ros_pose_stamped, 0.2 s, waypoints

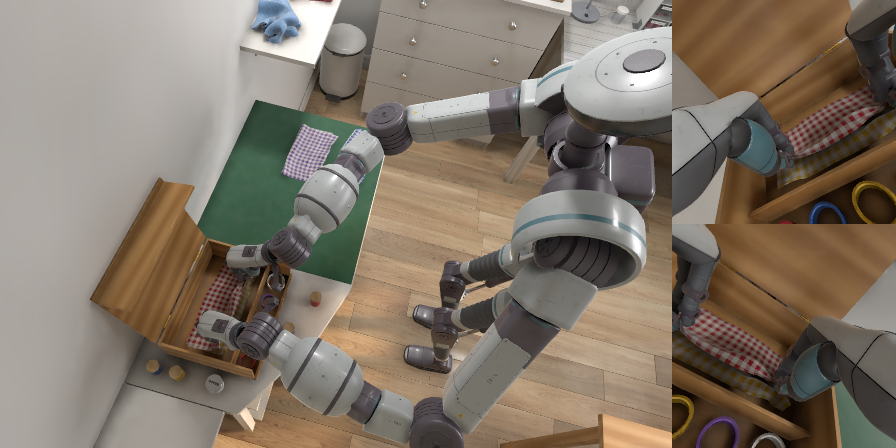R 752 280 51, 11 2 -99, 99 5 11, 0, tips 20 43 154, 29 61 154, 6 60 154. L 746 464 53, 12 0 -99, -99 -1 -12, 0, tips 21 -45 154, 30 -62 155, 6 -60 154. Base. Camera 440 741 1328, 7 -49 -87, -95 -29 9
right_pose: {position: {x: 0.7524, y: 0.2799, z: 0.0512}, orientation: {x: 0.689, y: 0.722, z: 0.047, w: 0.031}}
right_gripper: {position: 0.0000}
right_thumb: {thumb_x: 0.0204, thumb_y: 0.0434, thumb_z: 0.1545}
right_index: {index_x: 0.0294, index_y: 0.0612, index_z: 0.1543}
right_middle: {middle_x: 0.0056, middle_y: 0.0597, middle_z: 0.1535}
left_pose: {position: {x: 0.7457, y: 0.4638, z: 0.0529}, orientation: {x: -0.711, y: 0.701, z: -0.045, w: 0.044}}
left_gripper: {position: 0.0000}
left_thumb: {thumb_x: 0.0206, thumb_y: -0.0448, thumb_z: 0.1544}
left_index: {index_x: 0.0299, index_y: -0.0619, index_z: 0.1547}
left_middle: {middle_x: 0.0055, middle_y: -0.0601, middle_z: 0.1540}
base: {forward: 0.0000, left: 0.0000, turn_left: 0.000}

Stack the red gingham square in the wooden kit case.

right_pose: {position: {x: 0.7449, y: 0.2800, z: 0.0451}, orientation: {x: 0.690, y: 0.723, z: 0.030, w: 0.018}}
right_gripper: {position: 0.0002}
right_thumb: {thumb_x: 0.0221, thumb_y: 0.0599, thumb_z: 0.1496}
right_index: {index_x: 0.0290, index_y: 0.0529, index_z: 0.1510}
right_middle: {middle_x: 0.0058, middle_y: 0.0589, middle_z: 0.1525}
left_pose: {position: {x: 0.7382, y: 0.4640, z: 0.0468}, orientation: {x: -0.712, y: 0.701, z: -0.032, w: 0.026}}
left_thumb: {thumb_x: 0.0219, thumb_y: -0.0571, thumb_z: 0.1510}
left_index: {index_x: 0.0294, index_y: -0.0552, index_z: 0.1525}
left_middle: {middle_x: 0.0058, middle_y: -0.0580, middle_z: 0.1530}
base: {forward: 0.0000, left: 0.0001, turn_left: 0.000}
